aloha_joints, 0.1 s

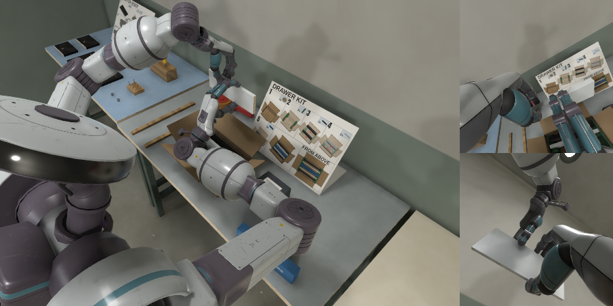R joints 95 3 -95 100 -59 -97 86, 700 269 363, 100 1 1, -1 2 100, 68, tips 21 13 153, 30 101 155, 6 101 154. L joints 102 63 -51 112 69 -93 47, 703 334 398, -2 -4 -100, -100 -9 2, 15, tips 21 -50 153, 30 -86 154, 6 -85 154. Torso joints 463. Base. Camera 93 -436 1009, 45 54 -71, 76 -65 0
[1.785, 1.100, -0.897, 1.963, 1.198, -1.617, 0.827, 0.13, 0.021, -0.050, 0.153, 0.030, -0.086, 0.154, 0.006, -0.085, 0.154, 1.650, 0.046, -1.663, 1.746, -1.021, -1.696, 1.506, 0.57, 0.021, 0.013, 0.153, 0.030, 0.101, 0.155, 0.006, 0.101, 0.154, 0.463, 0.000, 0.000, 0.000]

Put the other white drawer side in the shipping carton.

[1.785, 1.100, -0.897, 1.963, 1.198, -1.617, 0.828, 0.01, 0.022, -0.063, 0.148, 0.029, -0.076, 0.152, 0.006, -0.080, 0.153, 1.650, 0.045, -1.663, 1.745, -1.022, -1.697, 1.506, 0.44, 0.024, 0.046, 0.148, 0.030, 0.081, 0.152, 0.006, 0.090, 0.152, 0.463, 0.000, 0.000, 0.000]
